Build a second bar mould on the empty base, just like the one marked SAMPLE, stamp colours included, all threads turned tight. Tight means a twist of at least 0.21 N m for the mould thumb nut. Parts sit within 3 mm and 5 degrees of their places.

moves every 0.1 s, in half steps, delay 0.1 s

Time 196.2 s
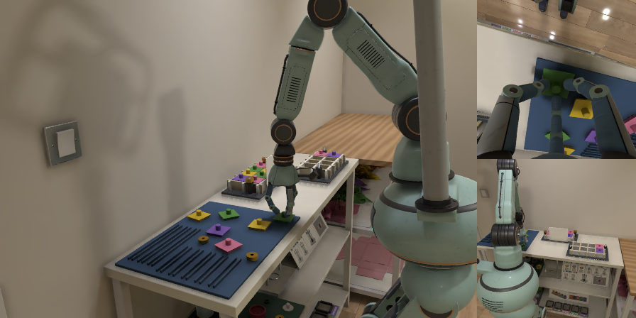C516 R531621533500600500430500429025t500480647i518511646m483510647e560477529

R500502500t500505500i496498500m505497500
Rt500505500m505497500
Rt500505500i496498500m505497500
Rt500500499i496498500m501499499
Rt500500499i496498500
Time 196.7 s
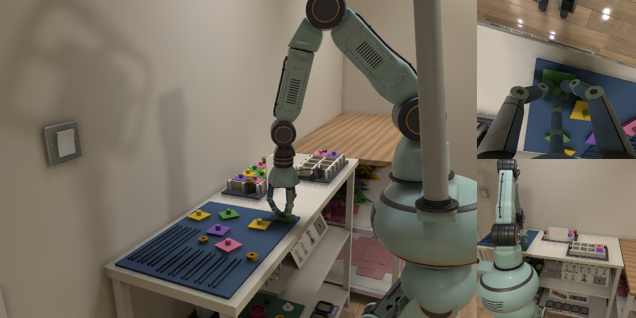C516 R531622533500600500430500429013t500486647i513508647m488507648e559478529

Rt500505498i496497498m507496497
Rt500512496i491494494m514492493
Rt500514494i488493492m517491491
Rt500512494m515491491
hold
R500494500m514490491
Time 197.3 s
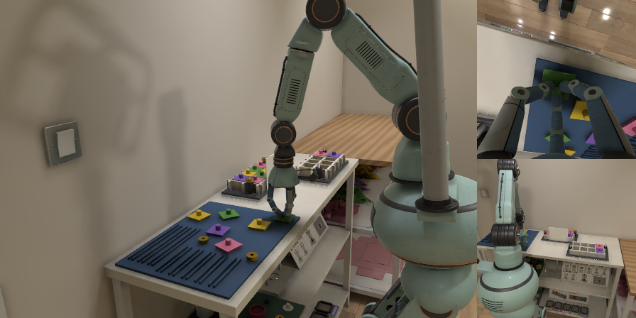C516 R531622533500600500430500429010t500488647i512507646m489507647e559478529

R502486501
R503476504
R505470512
R512466532
R521466553
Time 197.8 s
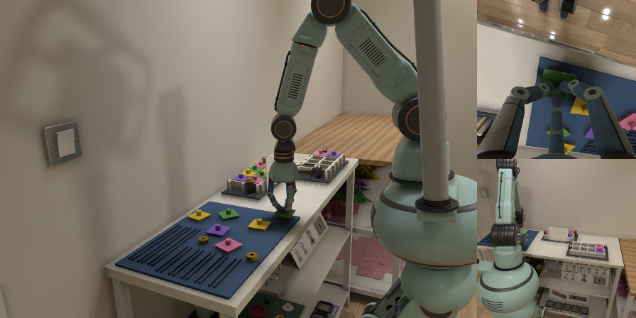C516 R531618534500600500430500429010t500488647i512507646m489507647e564475529

R528470573500502500500
R534472590
R538476597t500512494i487492492m515489490
R539480599t500513493i485491491m517488489
R538484601503502499500t500515492i483490489m519487487
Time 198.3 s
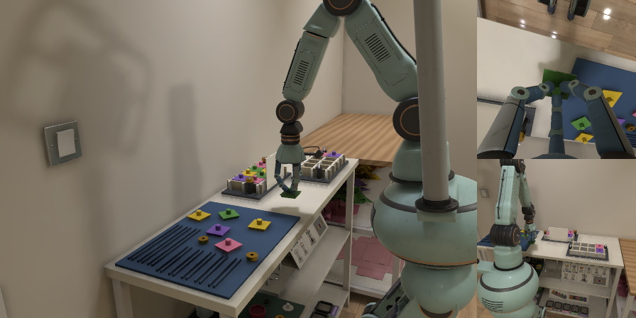C516 R540609555499600499429499429010t500488647i512507646m489507647e575469537

R539486602m520487487
R540488600501502498500
R539490602
R539492602
R539492602503502499500
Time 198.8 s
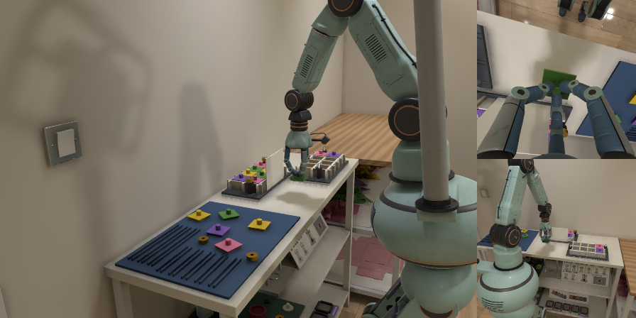C516 R550605582499600499428499430010t500488647i512507646m489507647e581470548

R539492602
R539492602
R539492599
R539492602501502498500
R539494602t500514493i485491490m517488488
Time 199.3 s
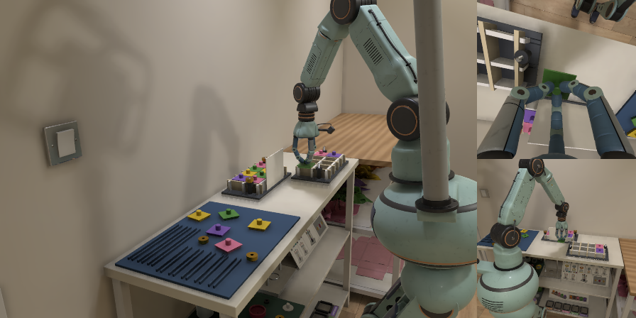C516 R562603610499600500428499431010t500488647i512507646m489507647e586474560

R539496602503502499500t500515492i483490489m519487487
R539496602
R539498599t500514493i485491491m517488489
R539500599501502498500t500515492i483490489m519487487
R538504597
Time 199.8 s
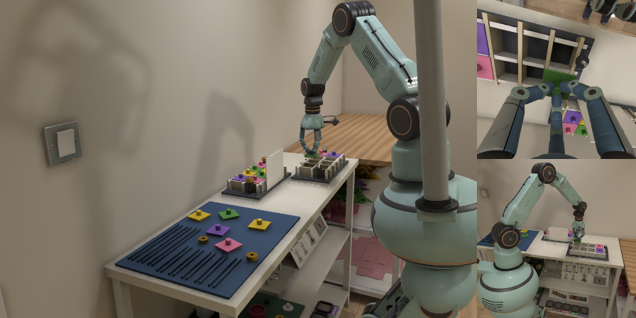C516 R573601638500600500427500432010t500488647i512507646m489507647e591483575

R535508586t500514493i485491491m517488489
R527512570t500515492i483490489m519487487
R519516552t500513493i486491491m516488489
R513520535502502501500t500512494i487492492m515489490
R506520515t500511494i488493493m514490491
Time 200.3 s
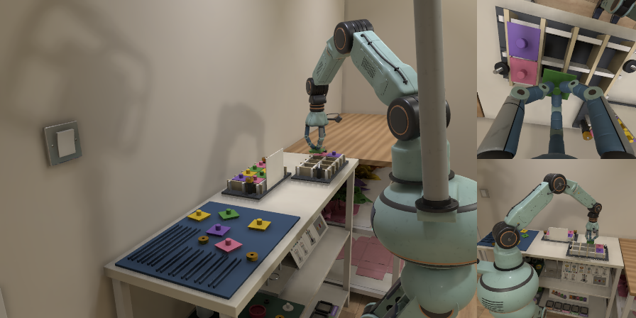C516 R581604660500600500426500432010t500488647i512507646m489506647e595496587

R501516503
R500508500503500499500
R500504500
R500502500
hold
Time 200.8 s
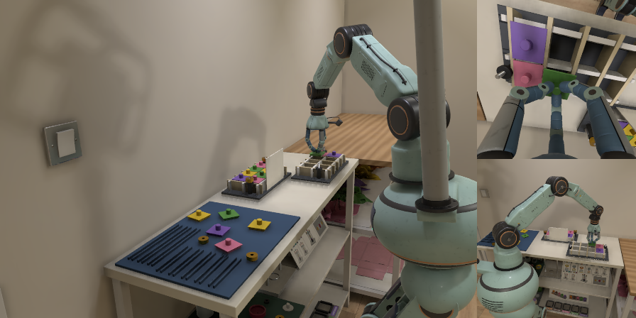C516 R582607662500600501426501433010t500487647i512507646m489506647e595499589

hold
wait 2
R500502500
R498502499502498501500
R498504499503496502500
R500504500505494503500
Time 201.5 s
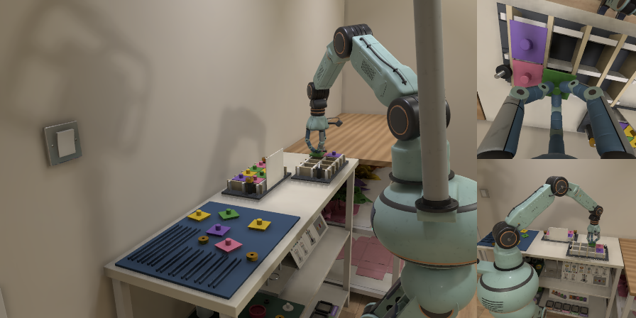C516 R582608662500600502426501432010t500487647i512507646m489506647e595499589

R499506502
R500508500502498501500
R498512499
R500512500
R500510500
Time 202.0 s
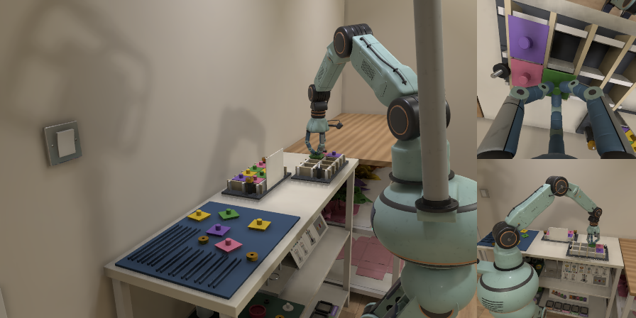C516 R582610662499600504428502430010t500487647i512507646m489506647e595498589

R500508500
R500510500
R500510500
R500506500
Ri488492493m515489491
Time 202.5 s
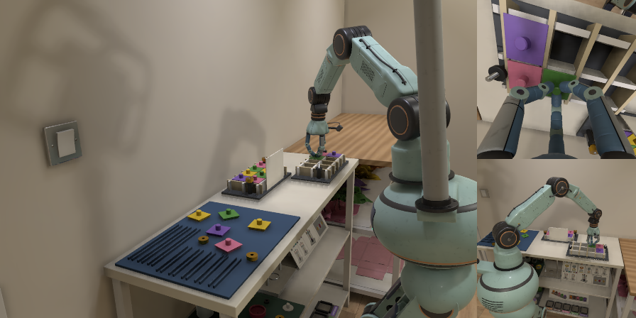C516 R582613662498600504428502430010t500487646i512507646m489506647e595500590

Rt500514493i486491491m516488489
Rt499515492i484490490m518488488
Rt499516492i483490489m519487487
Rt500508496i491495495m510493494
Rt500499500i500500501m500500501
R500502500t500498500i502501500m498501500
Rt500496500i504502500m496502500
R500502500t500493500i507504500m492505499
Rt500493500i507504500
Rt500496500i503502501m495503500
Rm499501500
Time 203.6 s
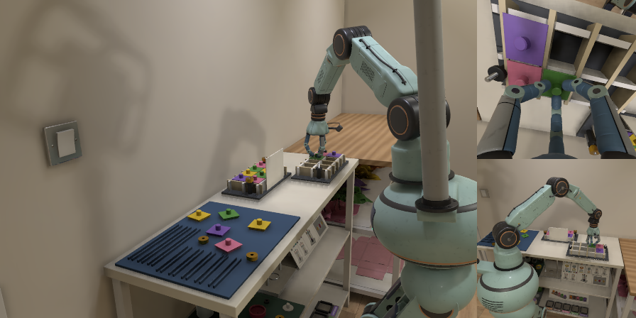C516 R582613662499600504428502430025t500480647i518510646m483510647e595500590

hold
R500496500
R500488500
R499476497t500498500i501501500m499500500
R499466497
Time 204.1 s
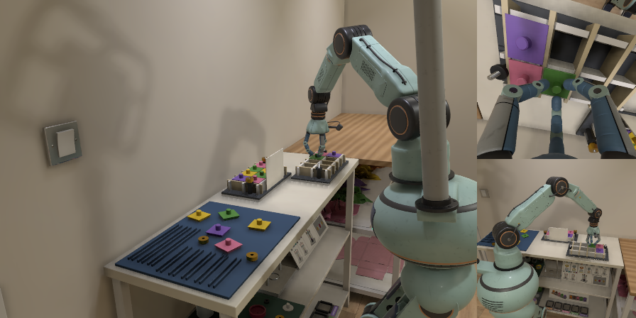C516 R582611662499600504428502430027t500478647i518511647m481511647e595499590

R493460487t500499500
R484464468i501500500
R473472446
R465480428498500499500
R458488415
